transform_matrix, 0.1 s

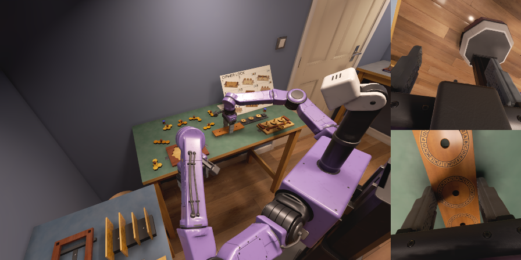R 602 -132 25, 1 0 -100, 94 -33 1, 58. L 350 360 192, 0 0 -100, 0 -100 0, 94. Base. Camera 32 585 748, 62 -48 -63, -65 -75 -7
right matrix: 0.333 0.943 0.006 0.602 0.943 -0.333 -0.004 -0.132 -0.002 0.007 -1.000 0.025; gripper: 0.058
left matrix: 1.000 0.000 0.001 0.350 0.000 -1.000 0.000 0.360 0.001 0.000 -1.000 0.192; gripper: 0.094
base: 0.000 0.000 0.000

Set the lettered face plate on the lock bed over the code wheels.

right matrix: 0.334 0.943 0.007 0.600 0.943 -0.334 -0.004 -0.135 -0.002 0.008 -1.000 0.042; gripper: 0.047
